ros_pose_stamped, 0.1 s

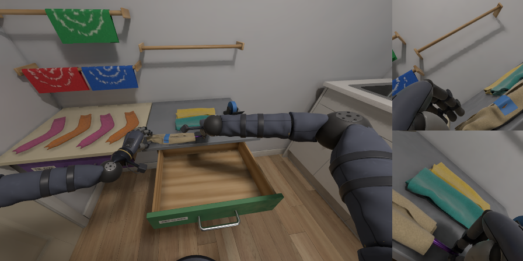R 629 -39 824, 21 -1 -98, 97 10 20, 0, tips 15 41 124, 17 51 126, 6 45 63, -10 43 56, -22 42 51. L 596 223 835, 74 -19 -64, -63 10 -77, 25, tips 15 -26 124, 21 -67 126, 4 -67 125, -13 -67 121, -28 -69 109. Base. Head 0 39. Camera 136 0 1258, 78 0 -63, 0 -100 0
right_pose: {position: {x: 0.6286, y: -0.0388, z: 0.8236}, orientation: {x: 0.669, y: 0.736, z: 0.065, w: 0.081}}
right_gripper: {position: 0.0000}
right_thumb: {thumb_x: 0.0154, thumb_y: 0.0408, thumb_z: 0.1245}
right_index: {index_x: 0.0166, index_y: 0.0513, index_z: 0.1256}
right_middle: {middle_x: 0.0062, middle_y: 0.0446, middle_z: 0.0628}
right_ring: {ring_x: -0.0105, ring_y: 0.0427, ring_z: 0.0558}
right_little: {little_x: -0.0220, little_y: 0.0416, little_z: 0.0507}
left_pose: {position: {x: 0.5960, y: 0.2228, z: 0.8354}, orientation: {x: -0.575, y: 0.699, z: -0.344, w: 0.250}}
left_gripper: {position: 0.0254}
left_thumb: {thumb_x: 0.0151, thumb_y: -0.0263, thumb_z: 0.1242}
left_index: {index_x: 0.0208, index_y: -0.0668, index_z: 0.1257}
left_middle: {middle_x: 0.0040, middle_y: -0.0667, middle_z: 0.1252}
left_ring: {ring_x: -0.0130, ring_y: -0.0669, ring_z: 0.1211}
left_little: {little_x: -0.0277, little_y: -0.0695, little_z: 0.1094}
base: {forward: 0.0000, left: 0.0000, turn_left: 0.000}
head: {pan: -0.001, tilt: 0.681}

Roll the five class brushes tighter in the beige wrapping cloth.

right_thumb: {thumb_x: 0.0164, thumb_y: 0.0538, thumb_z: 0.1204}
right_index: {index_x: 0.0184, index_y: 0.0388, index_z: 0.1208}
right_middle: {middle_x: 0.0063, middle_y: 0.0447, middle_z: 0.0628}
right_ring: {ring_x: -0.0107, ring_y: 0.0429, ring_z: 0.0554}
right_little: {little_x: -0.0214, little_y: 0.0412, little_z: 0.0510}
left_pose: {position: {x: 0.5971, y: 0.2229, z: 0.8372}, orientation: {x: -0.575, y: 0.699, z: -0.344, w: 0.250}}
left_middle: {middle_x: 0.0040, middle_y: -0.0668, middle_z: 0.1251}
left_little: {little_x: -0.0276, little_y: -0.0696, little_z: 0.1097}
base: {forward: -0.0001, left: 0.0000, turn_left: 0.000}
